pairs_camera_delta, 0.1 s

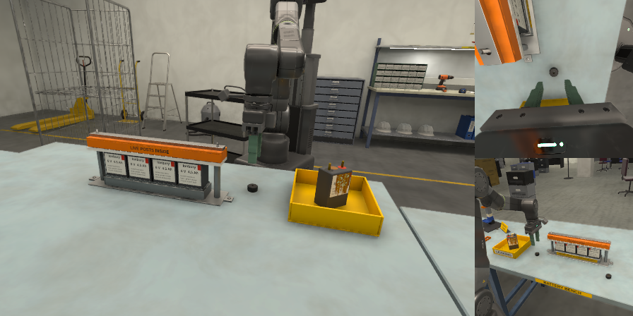R 44 -7 684, -3 94 34, 25 -32 91, 43. Base. Camera 321, 3 -94 -33

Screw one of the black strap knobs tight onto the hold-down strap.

position x=-2 y=+41 z=+15 rotation rx=-0.2 ry=+0.0 rz=-0.2 | base forward=+0 left=+0 turn_left=+0.0
